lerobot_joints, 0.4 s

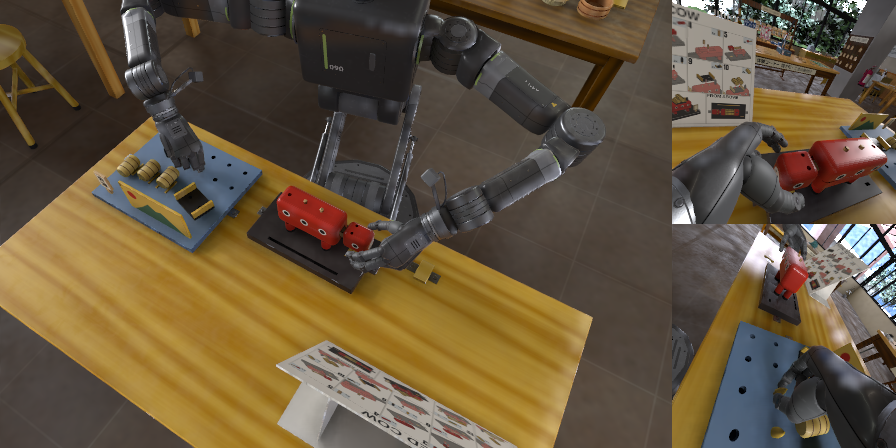R joints 111 88 -107 122 103 -51 -25, 398 -305 23, 0 0 -100, 59 80 0, 0, tips 15 36 124, 16 57 125, 6 44 66, -10 41 58, -21 40 53. L joints 80 63 -75 104 112 -36 29, 522 145 80, -19 -76 -62, -97 23 1, 69, tips 15 -4 125, 23 -88 125, 6 -87 125, -10 -41 66, -21 -39 60. Torso joints 187. Base. Camera 1017 228 900, -53 -15 -83, -29 96 1
{"right_j1.pos": 111.2, "right_j2.pos": 88.0, "right_j3.pos": -107.1, "right_j4.pos": 122.0, "right_j5.pos": 102.8, "right_j6.pos": -51.3, "right_j7.pos": -25.2, "right_grip.pos": 0, "right_thumb_x.pos": 15.0, "right_thumb_y.pos": 35.8, "right_thumb_z.pos": 123.6, "right_index_x.pos": 15.9, "right_index_y.pos": 57.2, "right_index_z.pos": 125.1, "right_middle_x.pos": 6.2, "right_middle_y.pos": 43.8, "right_middle_z.pos": 66.5, "right_ring_x.pos": -9.8, "right_ring_y.pos": 40.7, "right_ring_z.pos": 58.0, "right_little_x.pos": -21.3, "right_little_y.pos": 39.8, "right_little_z.pos": 53.0, "left_j1.pos": 80.3, "left_j2.pos": 63.0, "left_j3.pos": -75.2, "left_j4.pos": 104.1, "left_j5.pos": 111.7, "left_j6.pos": -35.6, "left_j7.pos": 29.4, "left_grip.pos": 72, "left_thumb_x.pos": 14.7, "left_thumb_y.pos": -3.8, "left_thumb_z.pos": 124.7, "left_index_x.pos": 23.3, "left_index_y.pos": -87.9, "left_index_z.pos": 125.3, "left_middle_x.pos": 6.2, "left_middle_y.pos": -87.4, "left_middle_z.pos": 125.4, "left_ring_x.pos": -9.8, "left_ring_y.pos": -40.7, "left_ring_z.pos": 66.3, "left_little_x.pos": -21.4, "left_little_y.pos": -38.7, "left_little_z.pos": 59.8, "t1.pos": 186.8, "forward.pos": 0.0, "left.pos": 0.0, "turn_left.pos": 0.0}

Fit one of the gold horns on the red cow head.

{"right_j1.pos": 117.4, "right_j2.pos": 85.0, "right_j3.pos": -97.2, "right_j4.pos": 119.2, "right_j5.pos": 112.5, "right_j6.pos": -65.2, "right_j7.pos": -25.9, "right_grip.pos": 0, "right_thumb_x.pos": 16.8, "right_thumb_y.pos": 48.4, "right_thumb_z.pos": 119.2, "right_index_x.pos": 17.9, "right_index_y.pos": 44.3, "right_index_z.pos": 120.1, "right_middle_x.pos": 6.2, "right_middle_y.pos": 43.9, "right_middle_z.pos": 62.9, "right_ring_x.pos": -9.9, "right_ring_y.pos": 41.0, "right_ring_z.pos": 57.3, "right_little_x.pos": -21.3, "right_little_y.pos": 40.8, "right_little_z.pos": 51.6, "left_j1.pos": 79.6, "left_j2.pos": 63.4, "left_j3.pos": -74.9, "left_j4.pos": 104.2, "left_j5.pos": 112.5, "left_j6.pos": -35.2, "left_j7.pos": 28.8, "left_grip.pos": 59, "left_thumb_x.pos": 14.7, "left_thumb_y.pos": -8.0, "left_thumb_z.pos": 124.7, "left_index_x.pos": 23.3, "left_index_y.pos": -79.9, "left_index_z.pos": 125.3, "left_middle_x.pos": 6.2, "left_middle_y.pos": -79.5, "left_middle_z.pos": 125.4, "left_ring_x.pos": -9.8, "left_ring_y.pos": -40.7, "left_ring_z.pos": 66.4, "left_little_x.pos": -21.2, "left_little_y.pos": -38.7, "left_little_z.pos": 59.8, "t1.pos": 186.8, "forward.pos": 0.0, "left.pos": 0.0, "turn_left.pos": 0.0}
